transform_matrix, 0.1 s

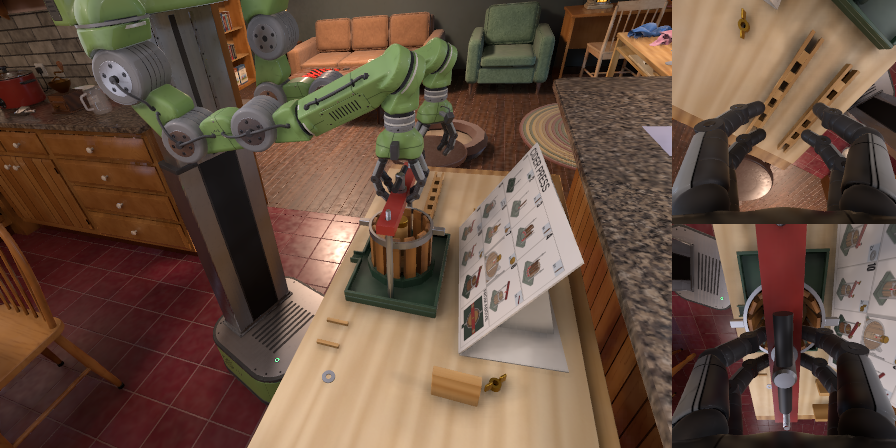R 574 62 243, 0 0 -100, 94 35 0, 29, tips 18 -22 145, 18 23 146, -18 23 146, -18 -22 146. L 482 378 192, 0 0 -100, -60 -80 0, 53, tips 18 39 147, 18 -29 147, -18 -30 147, -18 30 147. Base. Camera 956 -526 668, -58 58 -58, 75 65 -11
right matrix: -0.349 0.937 0.000 0.574 0.937 0.349 -0.003 0.062 -0.002 -0.001 -1.000 0.243; gripper: 0.029; thumb: 0.018 -0.022 0.145; index: 0.018 0.023 0.146; middle: -0.018 0.023 0.146; ring: -0.018 -0.022 0.146
left matrix: 0.804 -0.595 -0.001 0.482 -0.595 -0.804 -0.003 0.378 0.001 0.003 -1.000 0.192; gripper: 0.053; thumb: 0.018 0.039 0.147; index: 0.018 -0.029 0.147; middle: -0.018 -0.030 0.147; ring: -0.018 0.030 0.147
base: 0.000 0.000 0.000

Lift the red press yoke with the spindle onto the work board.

right matrix: -0.349 0.937 0.000 0.574 0.937 0.349 -0.002 0.062 -0.002 -0.001 -1.000 0.244; gripper: 0.015; thumb: 0.018 0.006 0.132; index: 0.018 -0.018 0.123; middle: -0.018 -0.018 0.123; ring: -0.018 0.018 0.123
left matrix: 0.804 -0.595 -0.001 0.482 -0.595 -0.804 -0.002 0.378 0.000 0.002 -1.000 0.192; gripper: 0.037; thumb: 0.018 0.027 0.147; index: 0.018 -0.025 0.146; middle: -0.018 -0.025 0.147; ring: -0.018 0.025 0.147
